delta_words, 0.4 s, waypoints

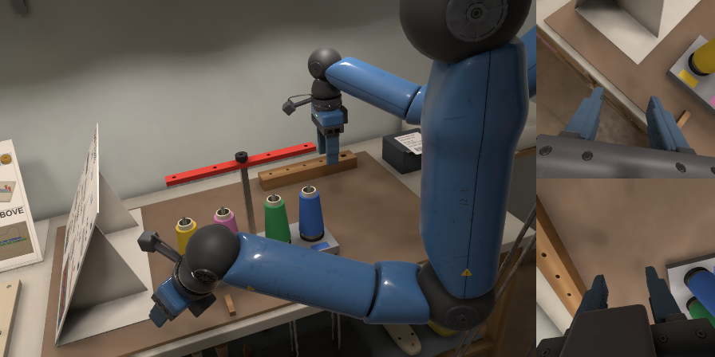R 92 545 1023, 0 100 0, 22 0 -98, 50. L -223 575 583, -48 79 38, 62 0 78, 54. Base. Camera 694, -5 51 86, 99 10 0

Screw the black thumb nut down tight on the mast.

R left 1 near 1 tipaway 0 L left 1 B500500500
